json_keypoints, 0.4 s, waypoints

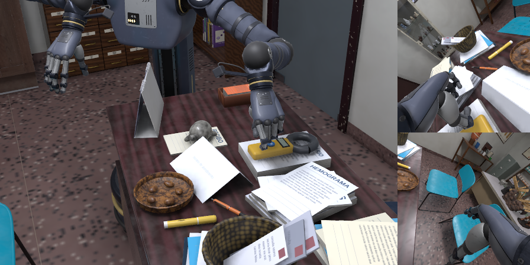R 589 34 973, 0 0 -100, 100 0 0, 96, tips 15 -12 123, 21 106 124, 4 106 125, -13 107 122, -28 104 102. L 580 565 868, 1 1 -100, -87 -49 -2, 31, tips 16 -15 110, 16 -78 109, 6 -44 75, -10 -40 66, -21 -39 60. Camera 1595 838 1527, -79 -34 -51, -38 93 -4
{"right": {"points": [588.5, 33.8, 1093.2, 530.5, 33.7, 973.2, 646.5, 33.6, 973.2], "thumb": [14.9, -12.0, 123.1], "index": [21.1, 105.6, 124.2], "middle": [3.9, 106.3, 125.3], "ring": [-12.6, 106.7, 121.6], "little": [-28.2, 104.3, 102.2]}, "left": {"points": [578.8, 564.2, 988.0, 558.3, 552.8, 867.6, 602.4, 577.8, 868.4], "thumb": [16.3, -14.9, 109.6], "index": [15.8, -77.9, 108.8], "middle": [5.9, -43.5, 74.5], "ring": [-10.3, -40.0, 66.0], "little": [-21.4, -39.0, 60.1]}}

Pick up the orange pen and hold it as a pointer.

{"right": {"points": [588.5, 33.6, 1093.2, 530.4, 33.6, 973.2, 646.4, 33.6, 973.2]}, "left": {"points": [671.3, 547.1, 987.8, 656.7, 540.7, 866.9, 696.7, 557.2, 869.0], "thumb": [16.6, -18.6, 106.6], "index": [16.8, -70.3, 107.6], "middle": [6.0, -43.5, 74.4], "ring": [-10.5, -40.7, 66.3], "little": [-21.1, -39.0, 59.9]}}
